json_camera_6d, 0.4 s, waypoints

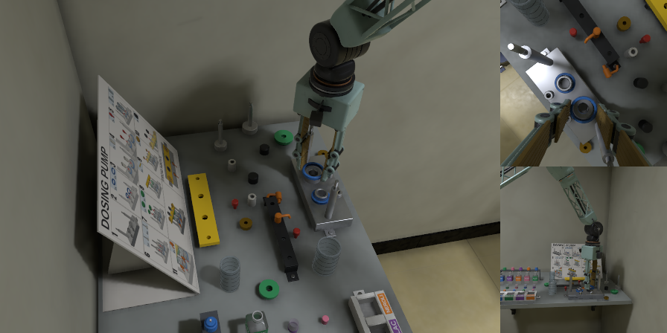R 154 -4 1123, -4 68 73, -84 -42 35, 53. Base. Camera 885, 4 -68 -73
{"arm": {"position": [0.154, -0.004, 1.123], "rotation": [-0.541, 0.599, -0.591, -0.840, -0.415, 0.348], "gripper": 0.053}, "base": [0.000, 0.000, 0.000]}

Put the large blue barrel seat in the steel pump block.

{"arm": {"position": [0.153, 0.007, 1.134], "rotation": [-0.541, 0.599, -0.590, -0.840, -0.418, 0.346], "gripper": 0.048}, "base": [0.000, 0.000, 0.000]}
